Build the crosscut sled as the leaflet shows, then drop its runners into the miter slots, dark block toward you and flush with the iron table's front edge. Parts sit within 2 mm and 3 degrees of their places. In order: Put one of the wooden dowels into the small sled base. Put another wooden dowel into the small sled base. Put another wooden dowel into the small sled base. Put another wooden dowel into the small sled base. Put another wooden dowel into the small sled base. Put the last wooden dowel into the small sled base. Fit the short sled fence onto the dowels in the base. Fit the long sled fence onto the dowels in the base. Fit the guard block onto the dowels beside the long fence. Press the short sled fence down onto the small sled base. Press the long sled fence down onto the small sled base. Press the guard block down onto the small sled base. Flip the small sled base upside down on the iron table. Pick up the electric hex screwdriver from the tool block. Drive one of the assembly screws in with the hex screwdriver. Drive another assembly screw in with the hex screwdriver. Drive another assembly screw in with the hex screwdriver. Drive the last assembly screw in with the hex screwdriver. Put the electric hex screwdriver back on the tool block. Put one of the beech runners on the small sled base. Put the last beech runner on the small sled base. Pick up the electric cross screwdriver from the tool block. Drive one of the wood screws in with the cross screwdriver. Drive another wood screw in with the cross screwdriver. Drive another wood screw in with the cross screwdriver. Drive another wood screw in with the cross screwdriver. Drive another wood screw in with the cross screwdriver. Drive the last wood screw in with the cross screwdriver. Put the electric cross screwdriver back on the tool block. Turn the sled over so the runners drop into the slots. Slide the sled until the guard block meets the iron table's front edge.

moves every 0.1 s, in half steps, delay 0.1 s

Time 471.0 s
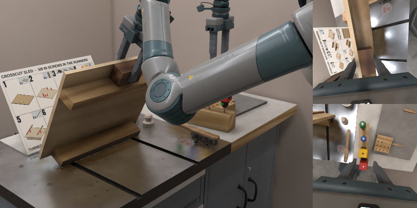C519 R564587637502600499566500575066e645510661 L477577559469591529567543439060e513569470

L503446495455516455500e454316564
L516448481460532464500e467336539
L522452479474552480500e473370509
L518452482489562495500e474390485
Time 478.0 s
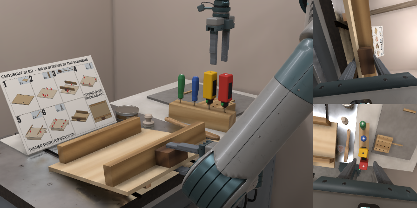C519 R564586636502600499566500575066e645510661 L513636527425512565491401508060e532594413

L510536494509500509500
L507526495505500507500
L506516496503500504500
L505510498502500501500
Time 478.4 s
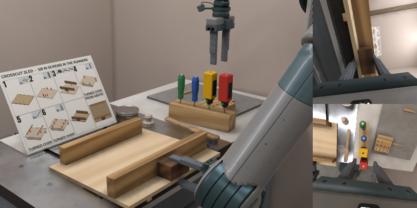C519 R564586636502600499566500575066e645510661 L515644526425502566499400501059e537598415

L505504498500500500500
hold
hold
hold
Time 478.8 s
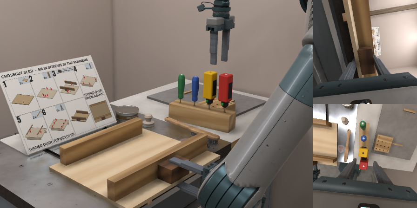C519 R564586636501600499566500575066e645510661 L515645526425500566500400500059e538599416

hold
hold
L501498498500500500500
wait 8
L501498498500500500524
hold
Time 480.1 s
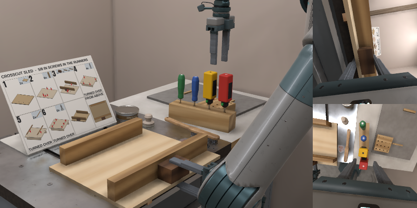C519 R564586636501600499566500575066e644510661 L515645526425500566500400500059e538599416

hold
hold
L513498488
L532498471
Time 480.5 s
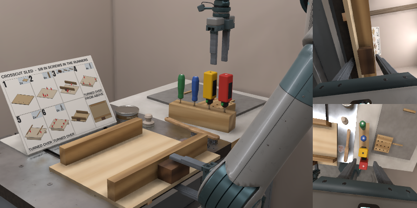C519 R564586636501600499566500575066e644510661 L515645526425500566500400500083e538599416

L550498458
L559498449
L548506457
L530516472e513506491
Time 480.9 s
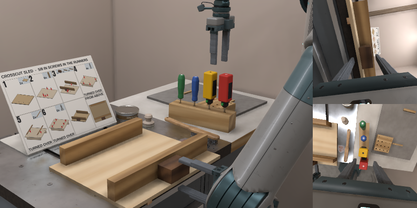C519 R564586636501600499566500575066e644510661 L523645520425500566500400500083e541600411

L510530489500500500460
L503534499500500500460
L500528500500500500460
L502516496500500500481
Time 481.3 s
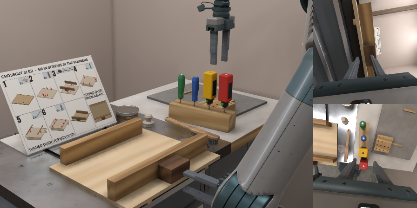C519 R564586636501600499566500575066e644510661 L525650518425500566500400500031e544602411

L502506496
hold
hold
hold
L492498507
